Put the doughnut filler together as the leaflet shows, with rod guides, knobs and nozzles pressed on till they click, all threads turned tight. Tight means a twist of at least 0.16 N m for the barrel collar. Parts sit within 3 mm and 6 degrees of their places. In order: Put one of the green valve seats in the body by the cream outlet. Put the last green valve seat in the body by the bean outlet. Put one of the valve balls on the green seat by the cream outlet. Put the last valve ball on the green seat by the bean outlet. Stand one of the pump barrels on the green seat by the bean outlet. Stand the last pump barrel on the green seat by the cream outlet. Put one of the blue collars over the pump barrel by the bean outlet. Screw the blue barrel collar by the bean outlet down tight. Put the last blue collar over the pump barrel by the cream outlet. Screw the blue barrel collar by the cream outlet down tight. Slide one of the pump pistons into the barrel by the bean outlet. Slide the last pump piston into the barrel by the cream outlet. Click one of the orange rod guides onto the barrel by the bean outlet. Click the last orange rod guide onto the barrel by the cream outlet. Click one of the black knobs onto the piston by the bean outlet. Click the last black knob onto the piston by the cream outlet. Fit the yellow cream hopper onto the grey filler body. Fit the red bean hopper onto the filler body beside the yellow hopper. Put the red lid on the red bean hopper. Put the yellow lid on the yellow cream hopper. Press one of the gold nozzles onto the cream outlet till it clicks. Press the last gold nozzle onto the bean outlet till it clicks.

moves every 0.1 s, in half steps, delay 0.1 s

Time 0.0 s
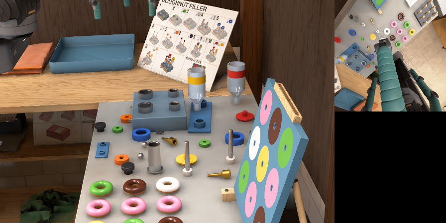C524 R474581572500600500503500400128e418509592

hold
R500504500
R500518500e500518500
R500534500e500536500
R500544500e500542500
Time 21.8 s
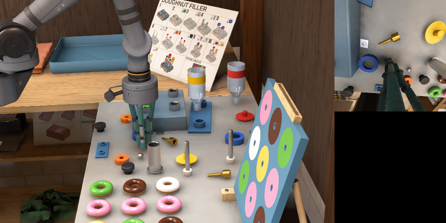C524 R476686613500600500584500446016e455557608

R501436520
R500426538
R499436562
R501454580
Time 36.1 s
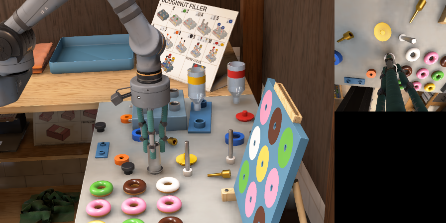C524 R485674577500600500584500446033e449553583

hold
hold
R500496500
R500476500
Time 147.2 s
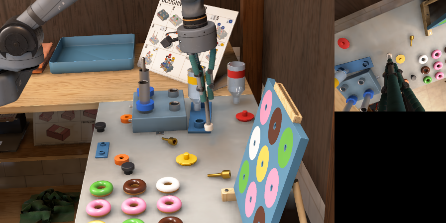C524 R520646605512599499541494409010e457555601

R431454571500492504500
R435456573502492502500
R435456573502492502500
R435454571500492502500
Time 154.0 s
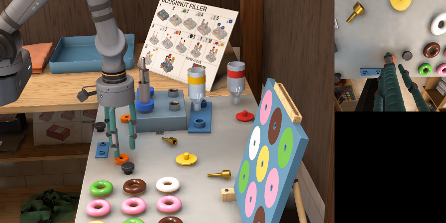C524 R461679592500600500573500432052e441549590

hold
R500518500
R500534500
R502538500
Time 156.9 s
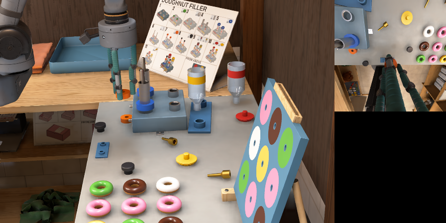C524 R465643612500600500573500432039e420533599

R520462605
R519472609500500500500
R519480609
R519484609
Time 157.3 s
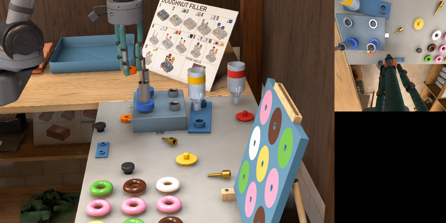C524 R468635636500600499573500432039e422532610

R519484609
R519484609
R519486609
R519492609
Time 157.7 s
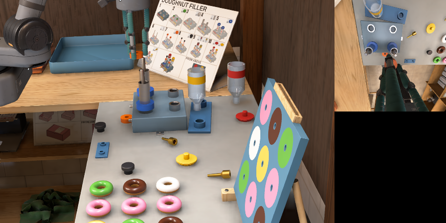C524 R472631660500600499573500432039e428535625

R518500601
R511522569e522526545
R505538532
R502526508
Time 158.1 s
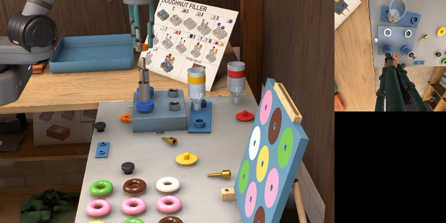C524 R475634678500600499573499432039e434540640

R502508500
hold
hold
R500518498
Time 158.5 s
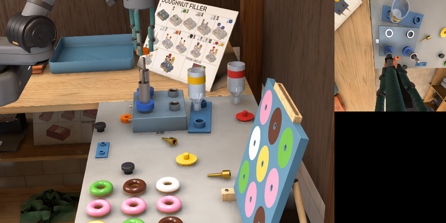C524 R475636679500600500573500432039e435542640

R500536498
R500536500
R502522502
R500512500
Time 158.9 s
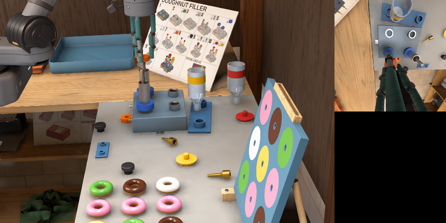C524 R476643679500600500573500432039e437543641

hold
hold
hold
R500512500
R500524500
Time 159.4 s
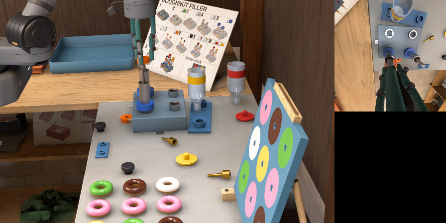C524 R475643679500600500573500432039e437544642

R500530500
R500530500
R500524500
R500516500
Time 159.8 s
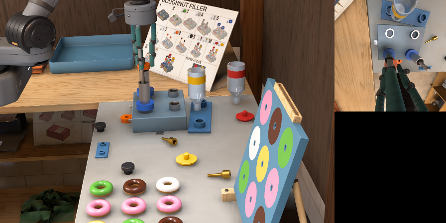C524 R476650679500600500573500432039e439546643

R500508500
hold
hold
R500508500
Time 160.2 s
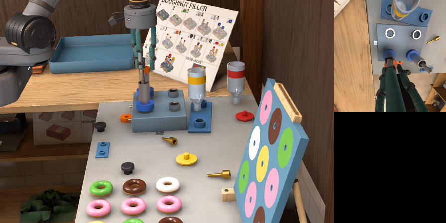C524 R476652679500600500573500432039e440547644

R500518500
R500524500
R500530500
R500532500
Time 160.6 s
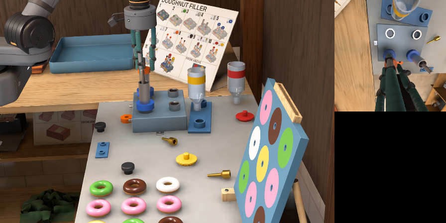C524 R475652679500600500573500432039e440547644

hold
hold
R500522500
R500514500
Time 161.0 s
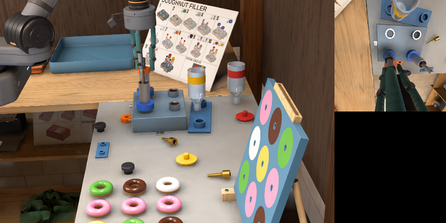C524 R475652679501600500573499432039e440547644

R500504500
R500496500
hold
R500496500
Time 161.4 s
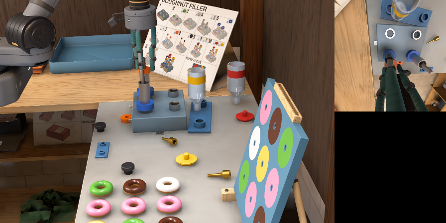C524 R476652679500600500573500432039e439547644

hold
hold
R500496500500500502513
hold
R500496500
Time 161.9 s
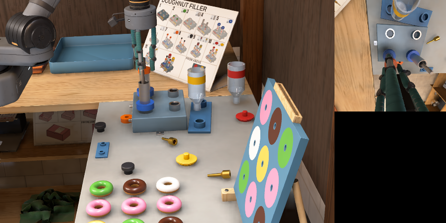C524 R476652679500600500573500432040e440547644

hold
hold
hold
R500488500
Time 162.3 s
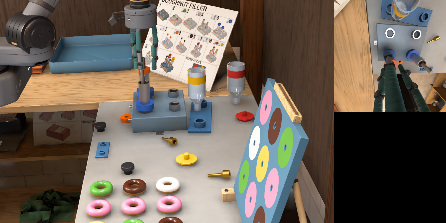C524 R476652679500600500573500432052e440547644

R500468500
R498442498500496500500
R492420494498492500500
R487424485498484500500
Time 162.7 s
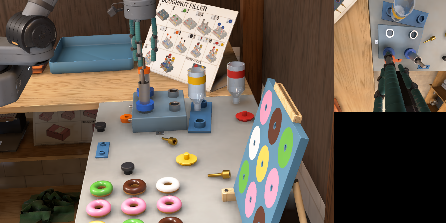C524 R475642678500600500575500433052e438544642

R479450479498472498500
R473480473496466498500
R473498473496466500500
R473508473496464500500
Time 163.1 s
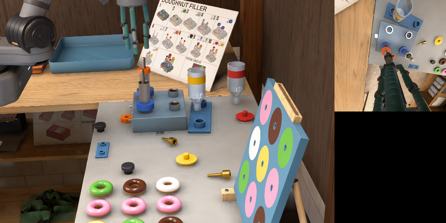C524 R470633674502600499587498450052e431538636

R473516473498464500500
R473526473498466500500
R473536473496466498500
R473554475496466498500
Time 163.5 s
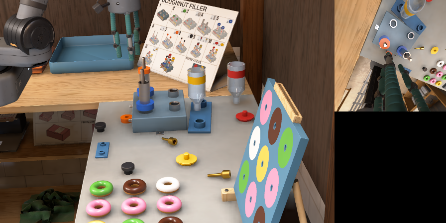C524 R465637667504600497597496476052e427536632

R475572477498468500500
R479588477498472500500
R485594483500478500500
R488598489500484500500
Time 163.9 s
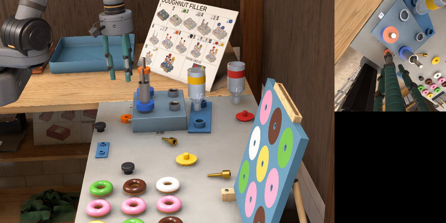C524 R460655662505600496600495499052e427538633

R492598494500490498500
R494586496e527550529
R498564498500498500500
R500538498
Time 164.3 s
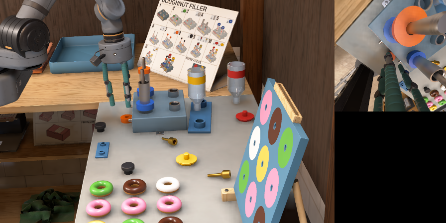C524 R458675661506600496600494506052e435548641

R500514502
R500502502
hold
hold
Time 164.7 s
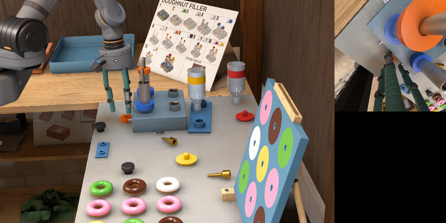C524 R458678661506600496600494506052e437552643

hold
R502516500502502500500
R502534498
R502538498502502498500
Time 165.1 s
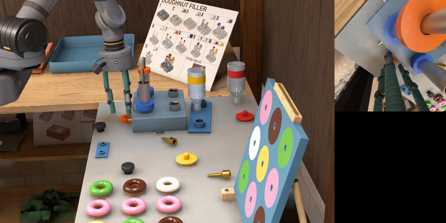C524 R458681661506600497600494505052e437553643

R500532500
R498530500
hold
R500502498
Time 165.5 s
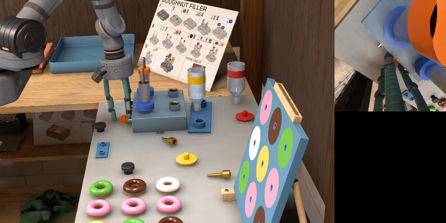C524 R458686661507600497600493505052e439558645

hold
R498500498500500500480
hold
hold
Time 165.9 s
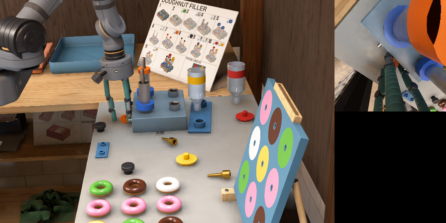C524 R458687661507600498600493505049e439558645

hold
hold
hold
hold
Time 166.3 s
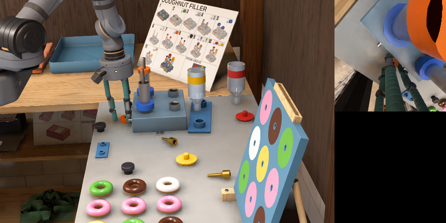C524 R458687660507600497600493505044e439558645

hold
hold
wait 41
R500496500
R500476500
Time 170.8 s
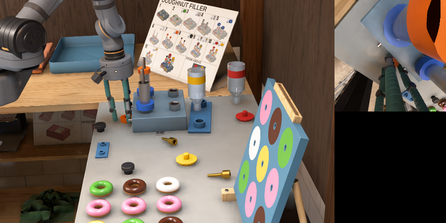C524 R458686661507600498600493505044e439558645

R500452500
R500426500
R502406500
R500398498498498502500
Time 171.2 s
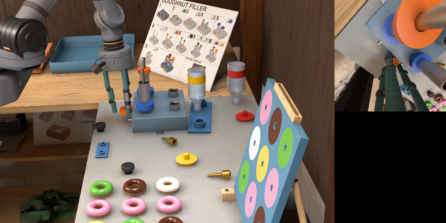C524 R458676661507600498600493505044e435550641

R502396498498496502500
R504396498498494502500
R506398496498490502500
R510416492498482502500
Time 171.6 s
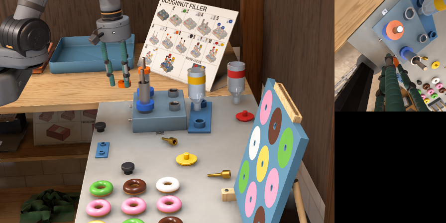C524 R459653660507600498599494508044e426537630

R516434491498472504500
R522460489498466504500
R525478487498464502500
R525486487498464502500
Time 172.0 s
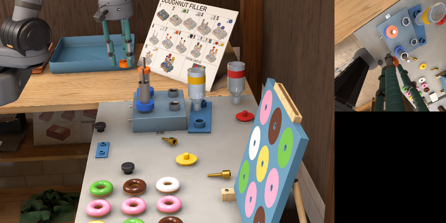C524 R462638659505600498596496527044e422534624

R522486489500464502500
R523486487500464502500
R523484487498464502500
R522484489498464502500
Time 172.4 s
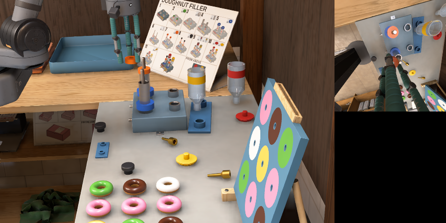C524 R467635656503600499585497552044e424534622

R522486489500464502500
R523486487500464502500
R521486487500464504500
R520492489500464502500
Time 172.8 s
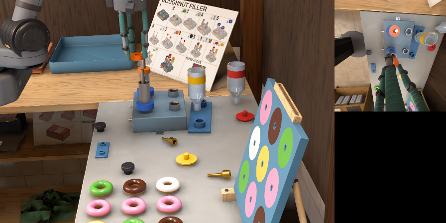C524 R472631653502600499567499574044e427535621

R520502489502466502500
R514522493502478502500
R508536496500488500500
R504526498
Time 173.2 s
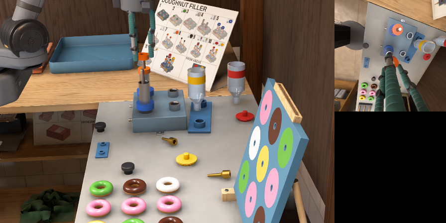C524 R476632651499600500548500588044e430536621

R500508500
hold
hold
hold
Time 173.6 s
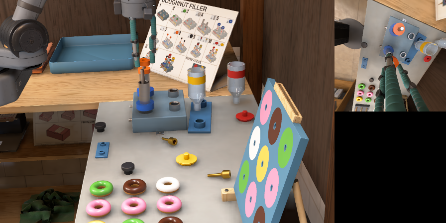C524 R476636651500600500546500589044e431537621

hold
hold
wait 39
R496516496506500498500
R494532490510500494500
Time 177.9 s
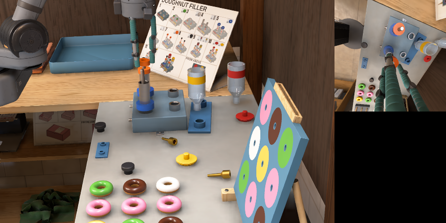C524 R476636651500600500546500589044e431537621

R496532490
R498524496
R500514502
R500506500500500500500
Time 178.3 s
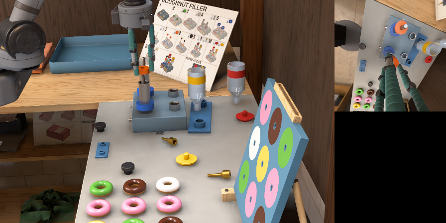C524 R476642649503600505546494589044e431537619

hold
R500498500
hold
hold
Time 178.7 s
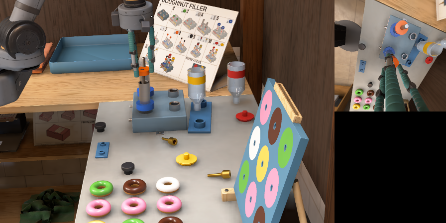C524 R475643649503600505546494589044e431537619

hold
R500512500
R500526500
R500532500
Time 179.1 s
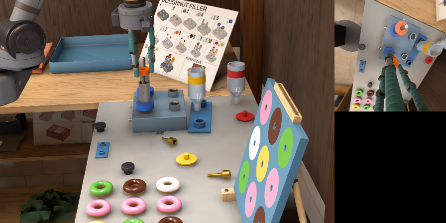C524 R475644649503600505546494589044e431538619

R502530500
R500522500
R500516500
hold
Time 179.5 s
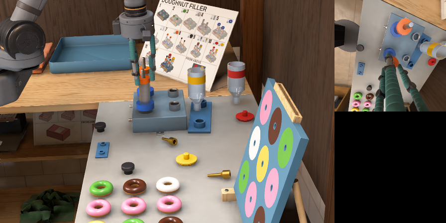C524 R476650649503600505546495589044e434540621

hold
hold
hold
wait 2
R500500500500500500510
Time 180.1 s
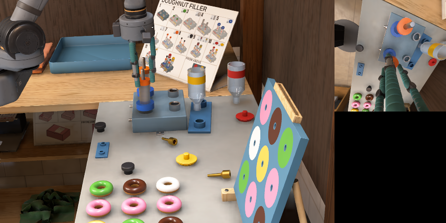C524 R476651649503600505546494589044e435540621

R500500500500500500507
hold
hold
hold
R502502504498500502500
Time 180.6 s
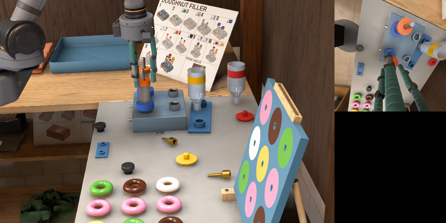C524 R476651649503600505546494589051e435540621

R504504506494500504500
R506504508492500504500
R504504506494500502500
hold
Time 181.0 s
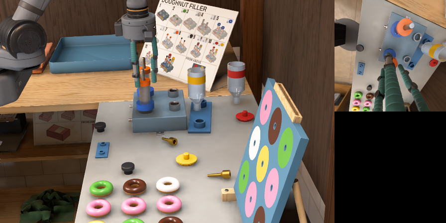C524 R476651651501600501546499589051e437541624

hold
R500500500500500500500
R502500500
hold
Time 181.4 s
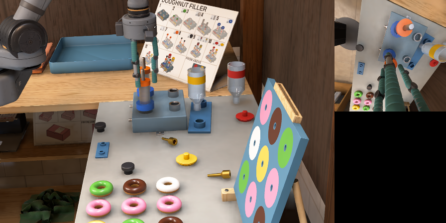C524 R476652651500600500546500589051e437542625

R500500500500500500481
hold
hold
hold
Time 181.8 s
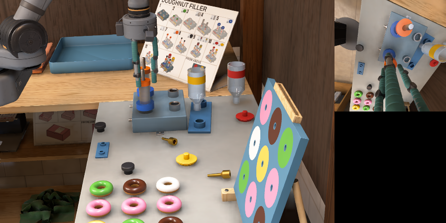C524 R477652651500600500546500589044e437542625

hold
hold
hold
R500500500500500500490
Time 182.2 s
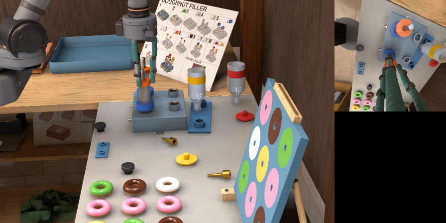C524 R477652651500600500546500589039e437542625

R500502500
R500510500
R500518500
R500526500
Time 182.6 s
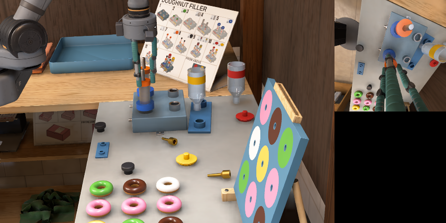C524 R476652651501600500546500589039e437542625

R500532498
hold
R500530498
hold
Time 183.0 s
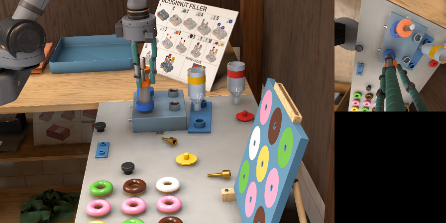C524 R476653651501600501546499589039e438542625

hold
R500520498
R500510498
R500502498
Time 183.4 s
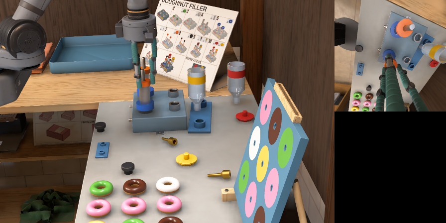C524 R476653651501600501546499589039e438542625

R500496498
hold
hold
R500494500498500500511
hold
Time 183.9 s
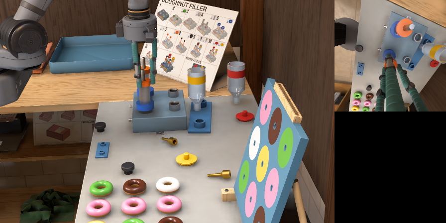C524 R477653651500600501546499589039e437542625

hold
hold
R500498500
R500476500
